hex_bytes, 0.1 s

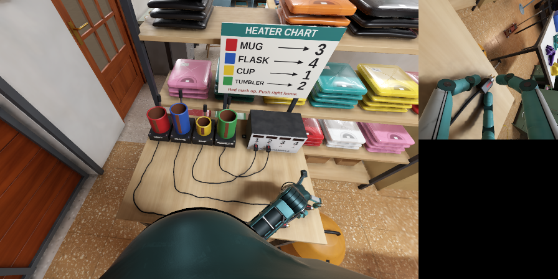R 396 710 194, 70 70 -13, 19 -35 -92, 34, tips 0 -25 152, 22 13 152, -22 13 152. Base. Camera 733, 0 80 60, 100 0 0

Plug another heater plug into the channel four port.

800800800800800800D7780084B7FE7C57DE7FF83C7E3800800800800
